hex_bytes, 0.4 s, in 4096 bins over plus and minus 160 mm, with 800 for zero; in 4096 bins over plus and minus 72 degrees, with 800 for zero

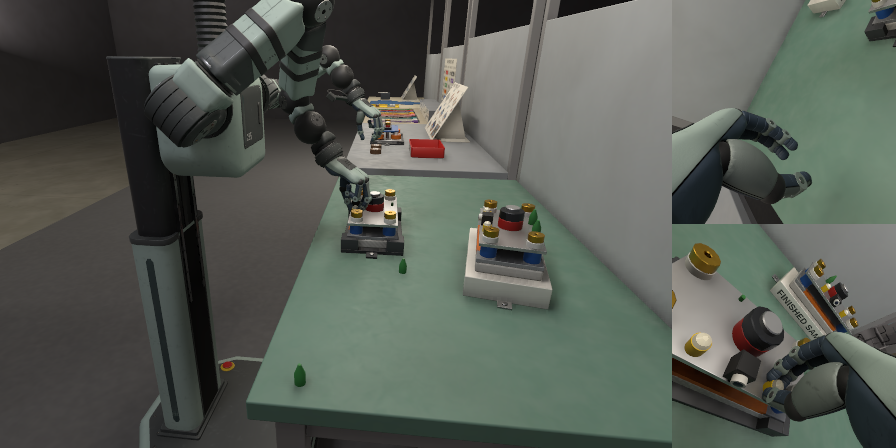R 44 315 899, 4 100 -3, 91 -5 -41, 6, tips 13 30 104, 20 47 104, 5 50 105, -8 36 47. L 103 231 1324, 1 100 0, -90 1 44, 24, tips 13 -21 104, 20 -57 106, 5 -58 105, -8 -34 55. Base. Camera 1248, 0 37 93, 100 -1 0

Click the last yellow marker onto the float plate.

7FE7FB807800800800E4C7F071D85881385781E8058B284E8008008008028047FE800800800B27800800800800800800800800800800800800800800800
